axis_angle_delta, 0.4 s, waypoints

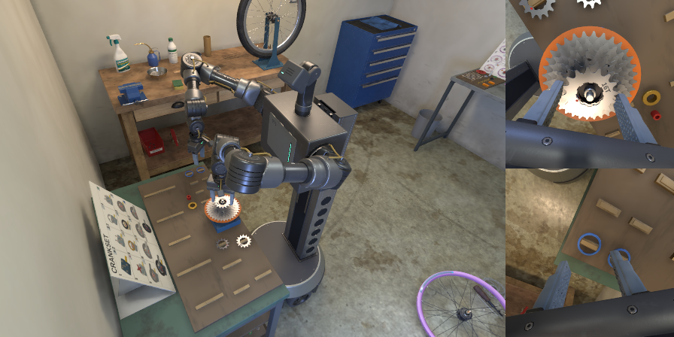R 414 -274 949, -1 0 -100, 71 71 0, 53. L 414 55 987, 0 0 -100, 81 -58 0, 67. Base. Camera 674 812 1905, -34 -65 -68, -91 42 4

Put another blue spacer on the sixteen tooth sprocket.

right position: -0.1 0.0 -5.5; rotation: -0.43 -0.90 0.00 0.5
left position: 0.0 0.0 0.0; rotation: 0.05 0.01 1.00 0.5; gripper: 5.4
base: 0.0 0.0 0.0
